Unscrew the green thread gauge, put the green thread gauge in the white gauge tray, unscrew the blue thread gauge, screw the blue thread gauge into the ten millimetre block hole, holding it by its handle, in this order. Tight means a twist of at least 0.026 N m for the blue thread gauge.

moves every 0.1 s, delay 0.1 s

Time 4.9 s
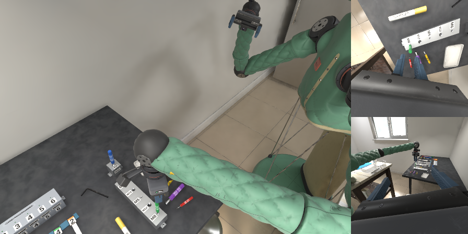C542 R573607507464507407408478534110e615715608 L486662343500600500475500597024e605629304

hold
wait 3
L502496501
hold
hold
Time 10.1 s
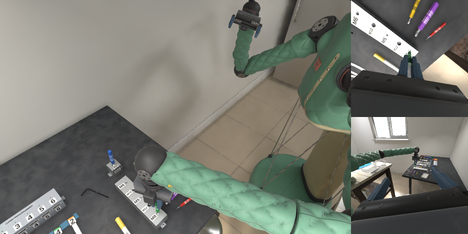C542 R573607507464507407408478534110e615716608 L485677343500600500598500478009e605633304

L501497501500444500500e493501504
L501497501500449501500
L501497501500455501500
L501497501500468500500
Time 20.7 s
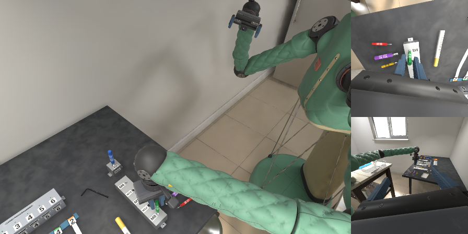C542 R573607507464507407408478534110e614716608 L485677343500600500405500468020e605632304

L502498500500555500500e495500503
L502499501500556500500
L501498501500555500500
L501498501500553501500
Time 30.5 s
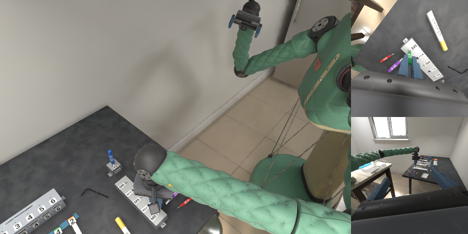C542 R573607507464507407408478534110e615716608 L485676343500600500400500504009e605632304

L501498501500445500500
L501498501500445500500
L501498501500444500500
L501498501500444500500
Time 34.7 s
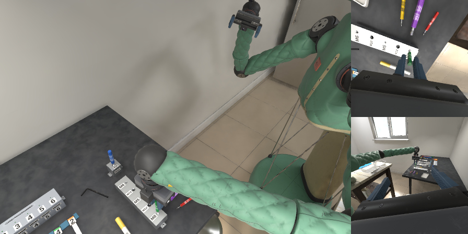C542 R573607507464507407408478534110e615715608 L484676343500600500581500442020e605634304

L502497500500556500500
L501498501500557500500
L501498501500556500500e495499503
L501498501500556501500
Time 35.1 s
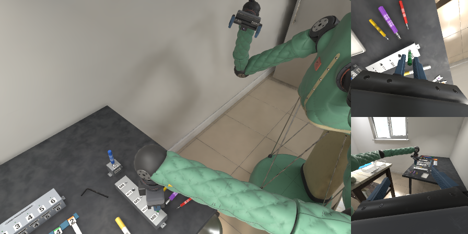C542 R573607507464507407408478534110e615715608 L485676344500600500501500400020e605633304

L501497500500556501500
L501498501499555500500
L501498501499556500500
L501498501500555500500e495500503
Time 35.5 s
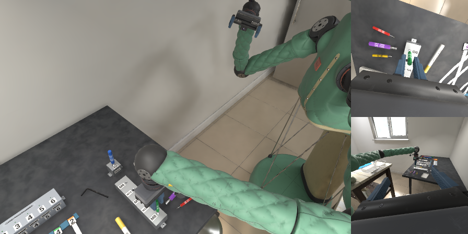C542 R573607507464507407408478534110e615715608 L484676344500600500426500432020e605633304

L502498501500556500500
L502498501500556500500
L501498501500555500500
L501498500500555500500e495499503
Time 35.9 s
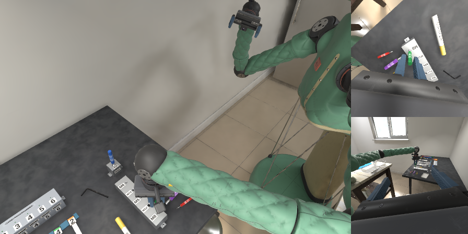C542 R573607507464507407408478534110e614716608 L485676344500600500400500510020e605633304

L501498501500555500500
L501497501500555500500
L501498501500548500500
L501498501500534501500
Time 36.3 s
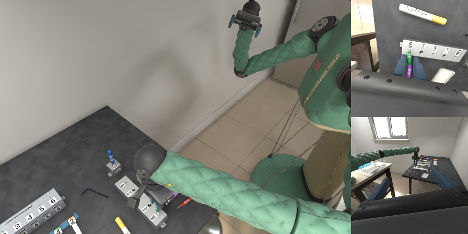C542 R573607507464507407408478534110e615716608 L485676344501600500439500579020e605632304

L501498501500521501500
L501497500500512500500
L501497501500506500500
L501498501
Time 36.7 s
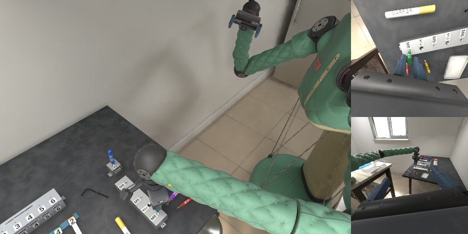C542 R573607507464507407408478534110e615715608 L484676343500600500464500593020e605632304

hold
L502498501500500500488
L502498501
hold
hold
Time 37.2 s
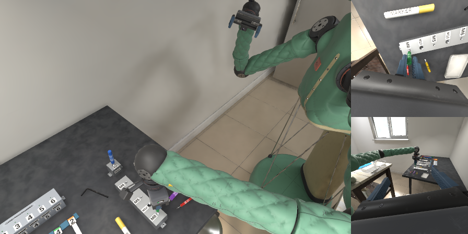C542 R573607507464507407408478534110e615715608 L485676343500600500466500594009e605632304

L501498501500496500500e495498503
L501498501500477500500
L501498501500456500500
L501498501499445500500
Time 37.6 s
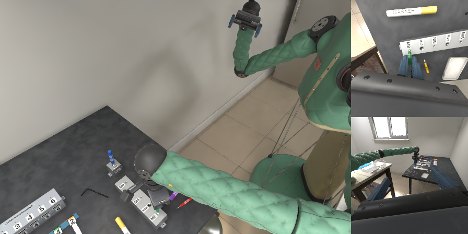C542 R573607507464507407408478534110e615715608 L485676343500600500453500588009e605631304

L501498501500444500500
L501498501500445500500e495501503
L501498501500444500500
L501498501500445500500
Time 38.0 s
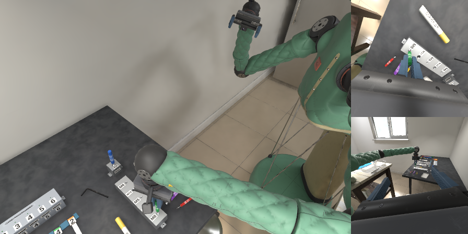C542 R573607507464507407408478534110e615716608 L485676343500600500403500524009e605632304

L501498501500444500500
L501498501500444500500e493502504
L501498501500445500500
L502498501500444500500
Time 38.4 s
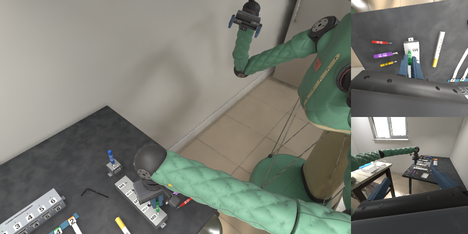C542 R573607507464507407408478534110e614715608 L484676343500600500416500445009e605633304

L502498501500444500500e495501503
L502498501500445500500
L502498501500444500500
L502498501500445500500
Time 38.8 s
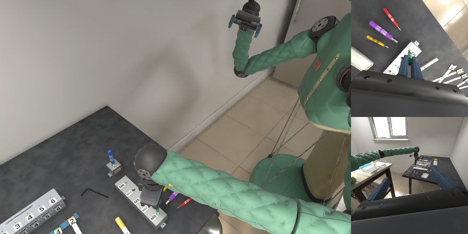C542 R573607507464507407408478534110e615715608 L484676343500600500485500401009e605632304

L502498501500444500500e493503504
L502498502500445500500
L502498502500444500500
L502498502500444500500e493501504
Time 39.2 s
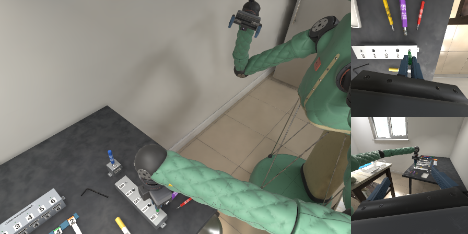C542 R573607507464507407408478534110e615716608 L484676343500600500563500423009e605633304

L502498502501443500500
L501498502501444500500
L501498502500445500500
L501498502500445500500e493502504
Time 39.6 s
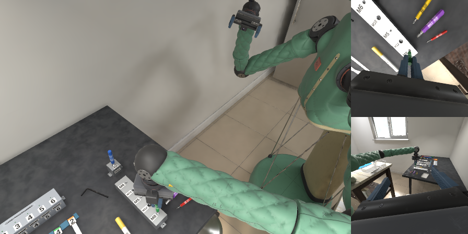C542 R573607507464507407408478534110e615716608 L485676343500600500600500496009e605634304

L501498502500446500500
L501498502500456500500
L501498502500468500500
L501498502500482500500
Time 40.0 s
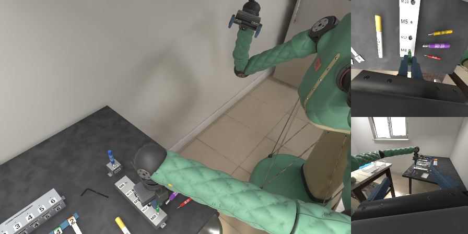C542 R573607507464507407408478534110e615716608 L485676343500600500579500561009e605634304

hold
hold
L501498502500501500511
hold
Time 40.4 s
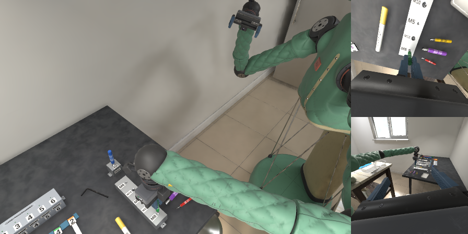C542 R573607507464507407408478534110e615716608 L485676343500600500564500577009e605634304

hold
hold
L501498500500504500500
L501498500500523500500e495499503
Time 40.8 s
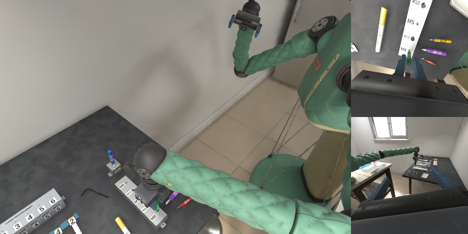C542 R573607507464507407408478534110e615716608 L484676344500600500564500577020e604634304

L501498501500544500500
L501497501500554501500
L502498501500556500500
L502498501500557500500e495501503
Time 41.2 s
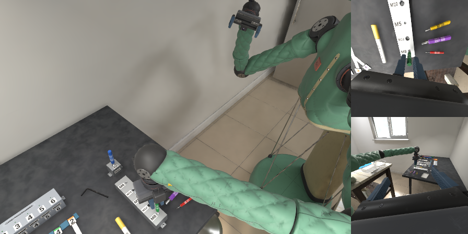C542 R573607507464507407408478534110e615715608 L484676344500600500594500533020e605634304

L501498501500556500500
L501497500500556500500
L501498501500555500500e495499503
L501498501500556500500
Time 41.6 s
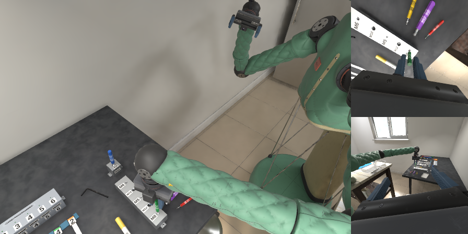C542 R573607507464507407408478534110e615715608 L485676343500600500588500452020e605634304

L501497501500555500500
L501498501500556500500
L501498501500557500500
L502498500499555500500e494498503
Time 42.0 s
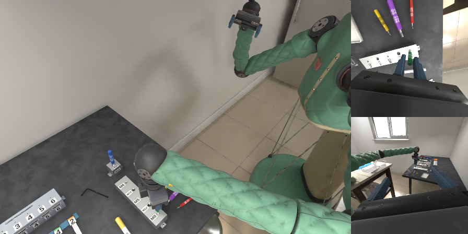C542 R573607507464507407408478534110e615715608 L484676344500600500522500402020e605633304

L502498500499556500500
L501497501500556500500
L501498501500555500500
L501498501500555500500
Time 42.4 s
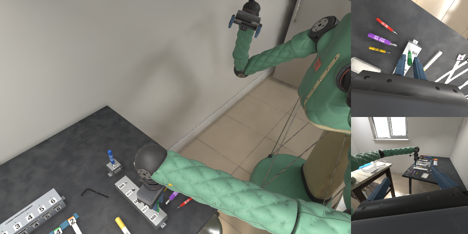C542 R573607507464507407408478534110e615715608 L485676343500600500451500413020e605632304

L501498501500556500500e495499503
L501498501500555500500
L501497500500555500500
L501498501500556500500
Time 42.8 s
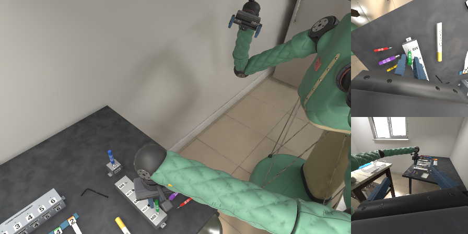C542 R573607507464507407408478534110e615715608 L485676343500600500401500488020e605632304

L501498501500556500500e495499503
L502498501500555501500
L501497501500553501500
L501498501500542500500
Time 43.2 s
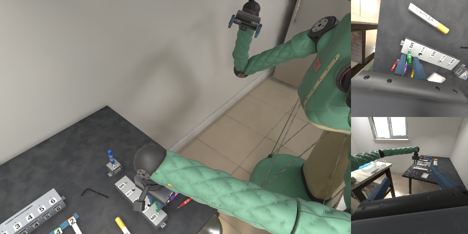C542 R573607507464507407408478534110e614716608 L485676343500600500424500565020e605631304

L501498501500527500500
L501498501500516500500
L502498501500509500500
L502498501500504500500
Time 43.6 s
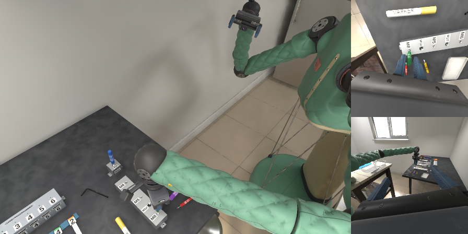C542 R573607507464507407408478534110e614716608 L484676344500600500462500593020e605632304

hold
hold
L501498501500500500488
hold
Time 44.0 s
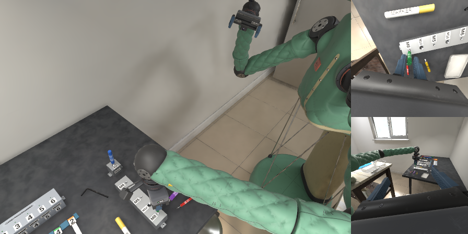C542 R573607507464507407408478534110e614716608 L485676344500600500466500594020e605632304

hold
hold
L501498501499496501500
L501498501499477501497
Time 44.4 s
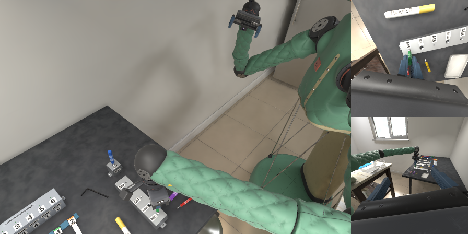C542 R573607507464507407408478534110e614716608 L485676343500600500465500594009e605632304

L501498501500456500506e493501504
L501498501500446500500
L501498501500445500500
L501498501500445500500e493503504
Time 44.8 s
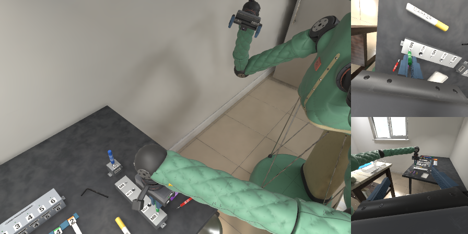C542 R573607507464507407408478534110e615715608 L485676343500600500416500554009e605632304

L501498501500444500500
L501498501500444500500
L501498501500445500500e493502504
L501498501500445500500
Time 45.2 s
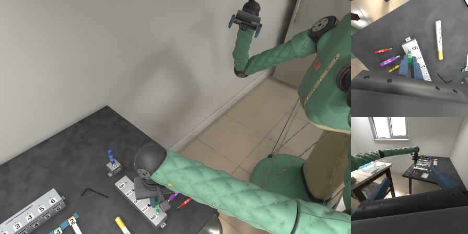C542 R573607507464507407408478534110e615715608 L484676344500600500404500474009e605633304

L501498501500444500500
L502498501500444500500e495502503
L502498501500444500500
L502498501500444500500
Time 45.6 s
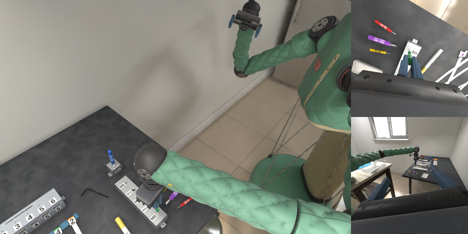C542 R573607507464507407408478534110e615716608 L484676343499600500456500410009e605633304

L502498501500446500500e493503504
L502498501500445500500
L502498501500444500500
L502498502500444500500e493502504
